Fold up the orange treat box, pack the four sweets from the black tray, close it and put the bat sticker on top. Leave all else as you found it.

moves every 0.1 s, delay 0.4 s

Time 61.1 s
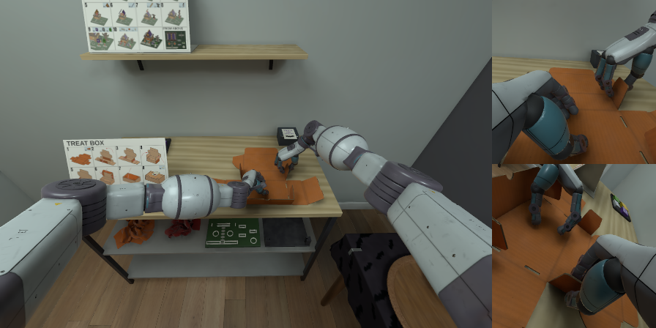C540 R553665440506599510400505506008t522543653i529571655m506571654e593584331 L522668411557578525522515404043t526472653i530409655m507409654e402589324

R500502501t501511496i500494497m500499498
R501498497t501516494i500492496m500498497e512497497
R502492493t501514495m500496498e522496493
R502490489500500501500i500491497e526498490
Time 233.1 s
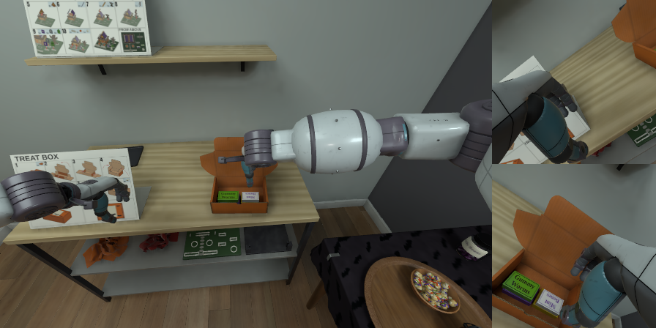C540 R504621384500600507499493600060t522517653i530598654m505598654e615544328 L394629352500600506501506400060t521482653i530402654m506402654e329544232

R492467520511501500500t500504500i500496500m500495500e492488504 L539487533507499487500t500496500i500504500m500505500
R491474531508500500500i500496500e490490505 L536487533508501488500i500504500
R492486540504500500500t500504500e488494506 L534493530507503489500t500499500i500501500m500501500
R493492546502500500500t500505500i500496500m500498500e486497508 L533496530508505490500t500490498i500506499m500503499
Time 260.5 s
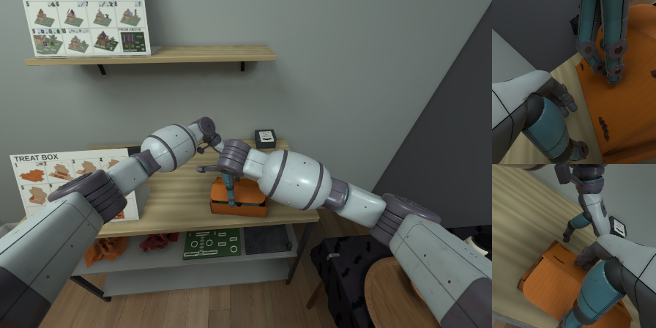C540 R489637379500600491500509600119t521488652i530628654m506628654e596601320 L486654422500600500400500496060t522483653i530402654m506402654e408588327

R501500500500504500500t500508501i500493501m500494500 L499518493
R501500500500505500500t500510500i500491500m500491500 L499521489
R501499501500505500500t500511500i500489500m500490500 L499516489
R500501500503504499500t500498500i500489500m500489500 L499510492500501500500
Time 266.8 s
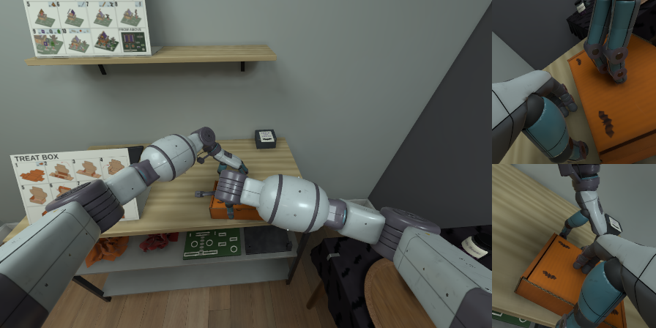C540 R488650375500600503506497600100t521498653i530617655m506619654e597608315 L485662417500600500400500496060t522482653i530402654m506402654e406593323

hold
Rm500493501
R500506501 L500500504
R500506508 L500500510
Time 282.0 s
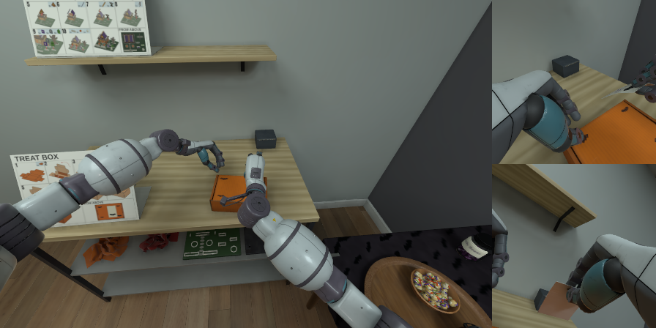C540 R508625402504556583517418555000t522548652i530563654m506566654e586648270 L470637413550585483461504408016t522460653i530424655m506424655e372590302

R493501497
hold
hold
hold
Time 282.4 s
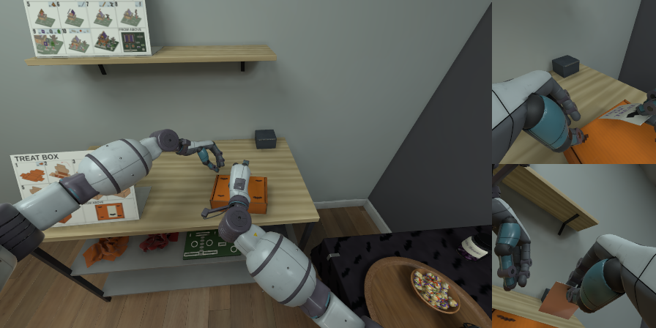C540 R495628393506556583517418554000t522548652i529563654m506566654e576652265 L470637413550585483461504408016t522460653i530424655m506424655e372590302

hold
R501504502500498502500
R503509504500495504500
R504512504501495504500
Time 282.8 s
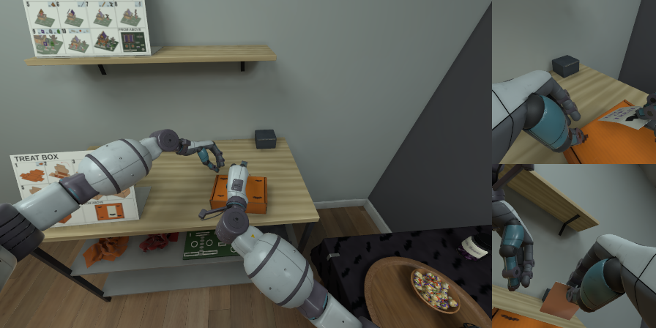C540 R494628392506555583517418554000t521548653i529563655m506565654e575652265 L470637413550585483461504408016t522460653i530424655m506424655e372590302

R503512504501495503500
R502512501
R500513499501499501500
R499513496e503501495
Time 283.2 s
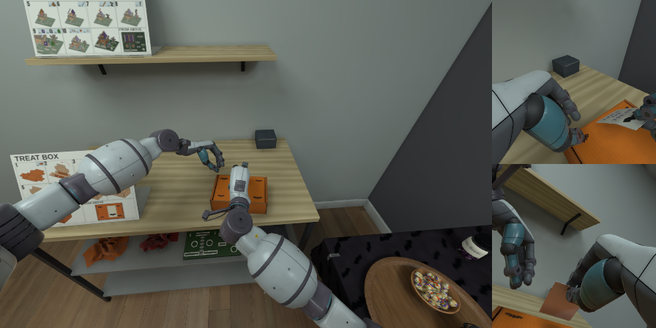C540 R495630394500555583518418555000t521548653i529563655m506565654e577652264 L470637413550585483461505408016t522460653i530424655m506424655e372590302

R499511494500500500500 L502501499500501500500
R500510493 L514503495500505499500
R500511492 L526506490500510497500
R500512493 L532508488499512496500
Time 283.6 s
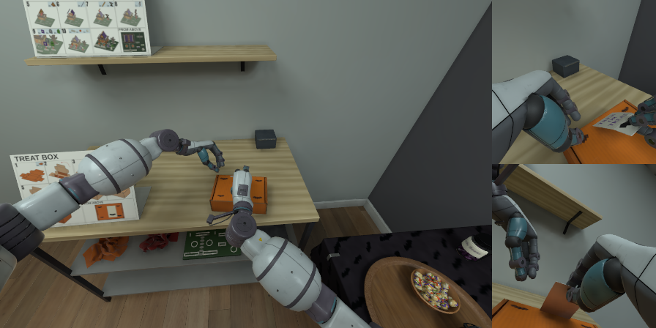C540 R495636394496554584518418554000t521548653i529563655m506565654e580652262 L470637413550585483461504408016t522460653i530424655m506424655e372590302

R500513494 L533507489499512496500
R499513494 L533507488499512496500
R499512494 L530508488500512497500
R500507496 L522509488500509498500
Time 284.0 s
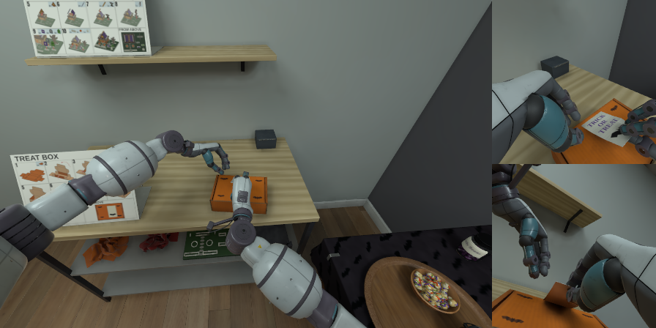C540 R495640391496554584518418554000t521548653i529563655m506565654e581653259 L476639411550584479454505411016t522460653i530424655m506424655e375592304

L513511489499505498500
L504513490
L500514490
L499512493e496502495
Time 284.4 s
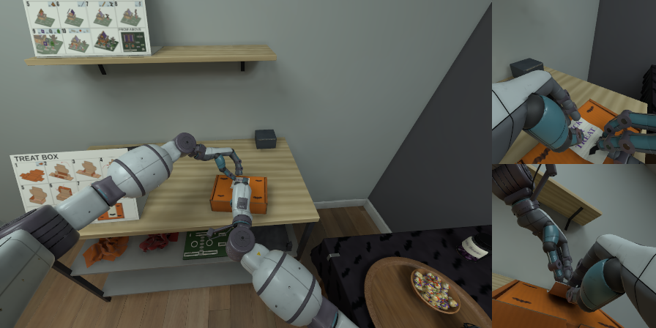C540 R495646388496554584518418554000t521548653i529563655m506565654e581654256 L491642405550581468438508422016t522460653i530424655m506424655e384598307

L500511496
L500510499t499500500
L500512499
Lt497501500
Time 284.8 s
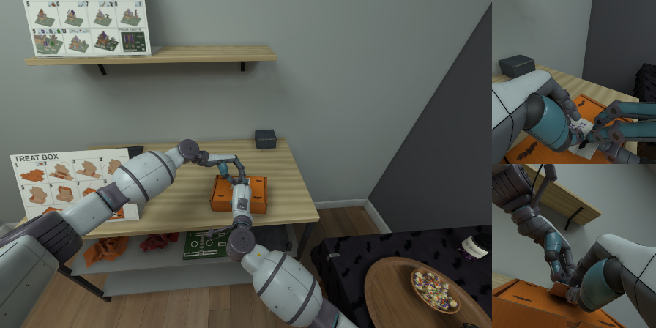C540 R495646388496554584518418554000t521548653i529563655m506565654e581654255 L493647400550580466436508424016t522460653i530424655m506424655e386602306

hold
hold
Lm499498502
Rt501509497i500495498m500497498 Lt496501500
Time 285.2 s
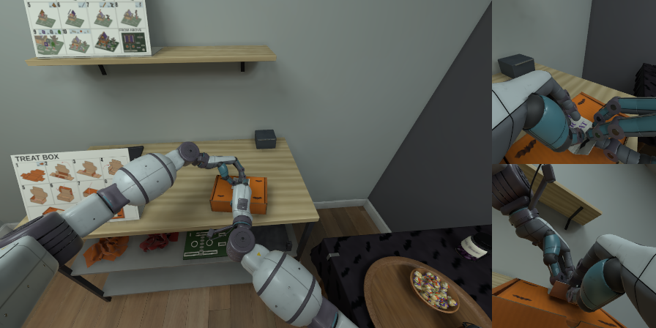C540 R495647388496555584518418554000t521548653i529563655m506565654e581654256 L493649401551580467436509424015t523460653i530424655m506425653e386602306

R500497499t500503499i500498499m500499499 Lt496501499
R500496497t500499500i500501500m500501500 Lt495501499
R500495496 Lm499497503
R500495495t500501499i500502500m500502500
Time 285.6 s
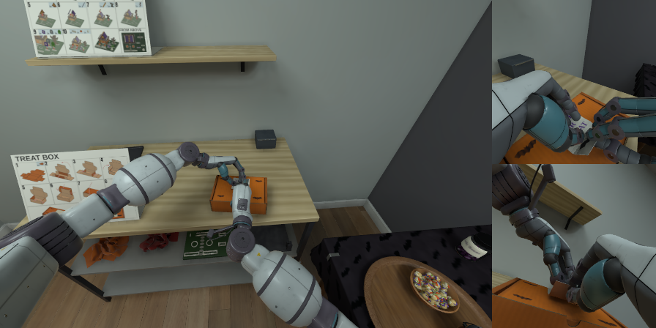C540 R495647388496555584518418554000t521548653i529563655m506565654e581654256 L493649401551580467436509424015t523460653i530424655m506425653e386602306

R499495494t500502499i500502500m500502500
R499495492t500502498i500504500m500504500 L499511499t495502500m499496503
R499495489t501499498i500509500m500507500e504500496 Lt494502501m498495504
R499496488t501497498i500512500m500509501 Lm498492504
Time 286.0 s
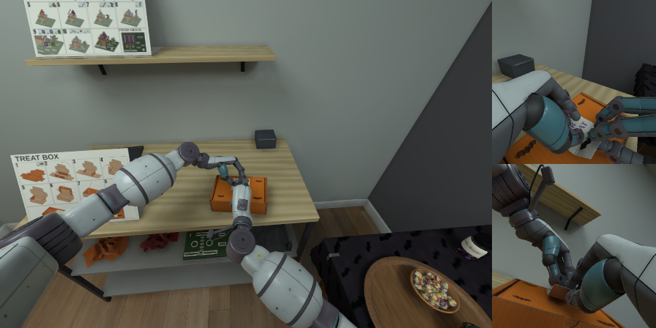C540 R495646387496554584518418554002t521542654i529564655m506566654e581654255 L493649400551580467436509424015t523460652i530424655m506425653e386602306

R499496488t501499498 L498510501500500501500m498490505
R498495486 Lm498488505
R498492479i501501500 Lm498486506
R498490472 Lm498485506
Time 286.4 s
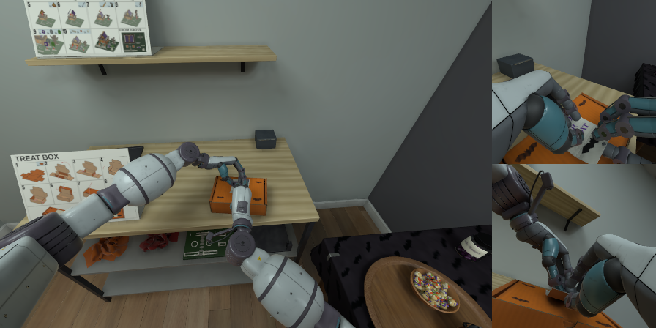C540 R495645385496554584518418554011t521537654i529568654m506570653e582654254 L494649400551579466436509424014t522461653i530424655m506429653e386602306

R497489468t499504499e506502483 L499510500t500501500m498482507
R497489470e505502485 Lt502500500m498482508
R499495485 Lt503499500m499482508
Rt500501501 Lt503499500m499482507
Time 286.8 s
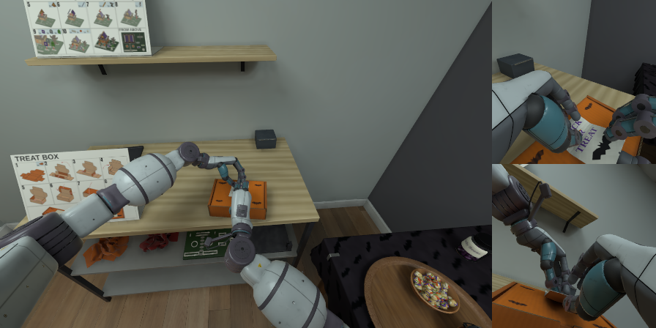C540 R494643378496554584518418554023t522534653i530577654m506577654e583655250 L493649400550580467436509424013t518461653i530424655m506432651e386602306

Lm499482507
Rt500501501 Lm498481508
Lm498480508
Lm498479508
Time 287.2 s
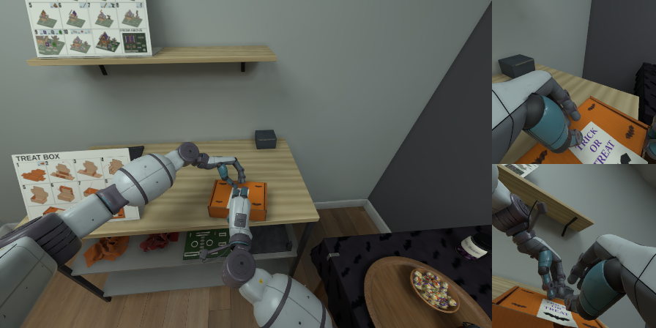C540 R494639368496554584518418554019t521538652i530577654m506577654e585655245 L493649400550580468436509424015t520461653i530424655m506427653e385602306

Lm498479508
R501502504 Lm498478508
Lm498477508
hold
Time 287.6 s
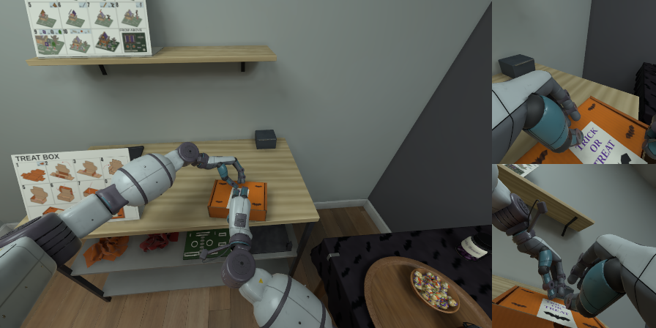C540 R494639368496554584518418554018t521538653i530577654m506577654e585655245 L493649400550580468436509424015t521461653i530424655m506427653e385602306

Lm498476509
Lm498475509
Rt504502500i500504501m500501500
Rt531515497i501528502m499515505 Lm498474509
Rt555536483i504564492m499553505
Rt558556464i506580477m500586490 Lm497473508
Rt531566449i506565469m501590469
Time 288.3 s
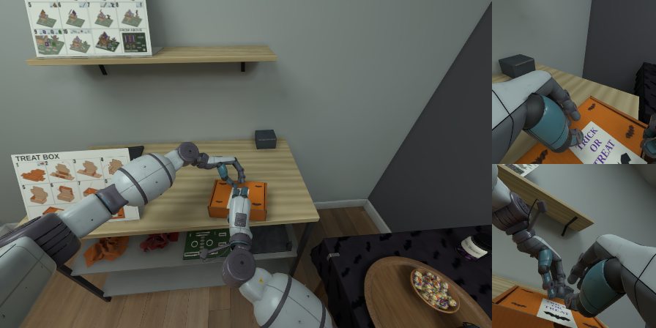C540 R494640369496554584518418554018t521539653i530577654m506577654e585655245 L493649400550580468436509424015t521461653i530424655m506426653e385602306

Rt497558452i503535476 Lm497473508
Rt486535471i501514487
Rt487514490i501509491m501510490 Lm497472508
Rt493504499
